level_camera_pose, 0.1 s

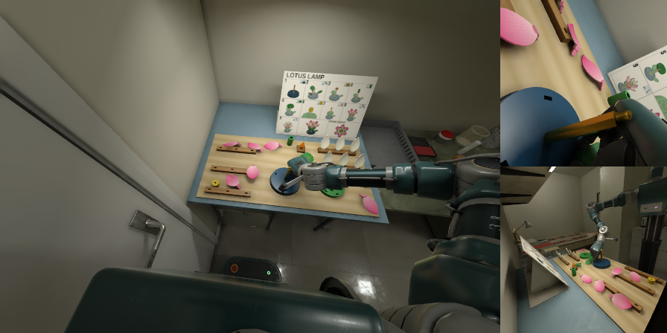R 195 640 360, 23 97 11, -33 -3 94, 5, tips 15 35 124, 15 64 125, 7 45 65, -10 42 58, -21 41 53. Base. Head 7 58. Camera 686, 0 85 53, 100 0 0
R549660340523597511467497594005t500500500i500500500m500500500r500500500l500500500 B500500500 E500500

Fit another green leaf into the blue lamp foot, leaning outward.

R549661340524597511467498594011t501494501i500504500l500500501
